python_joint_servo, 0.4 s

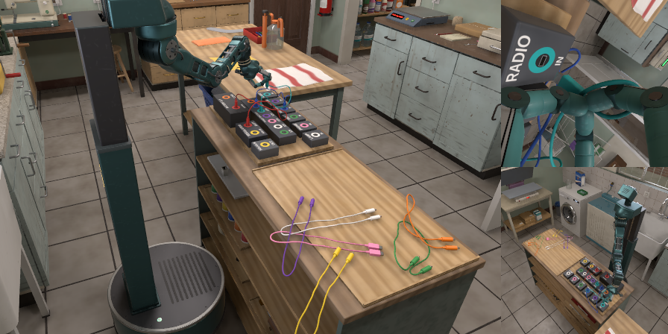R joints -39 51 60 -7 -100 36, 650 344 1003, 80 2 -60, 60 -1 80, 0, tips 0 -5 134, 9 5 137, -9 5 137. Torso joints 685. Base. Camera -180 -1329 1717, 34 77 -54, 92 -40 1
arm.servo_j([-0.672, 0.896, 1.049, -0.131, -1.746, 0.632])
arm.gripper.move(0.000)
arm.move_thumb(0.000, -0.005, 0.134)
arm.move_index(0.009, 0.005, 0.137)
arm.move_middle(-0.009, 0.005, 0.137)
torso.move(0.685)
base.move(0.000, 0.000, 0.000)

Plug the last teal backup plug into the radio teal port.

arm.servo_j([-0.675, 0.907, 1.014, -0.123, -1.731, 0.658])
arm.move_thumb(0.000, 0.003, 0.128)
arm.move_index(-0.009, -0.005, 0.121)
arm.move_middle(0.009, -0.005, 0.121)
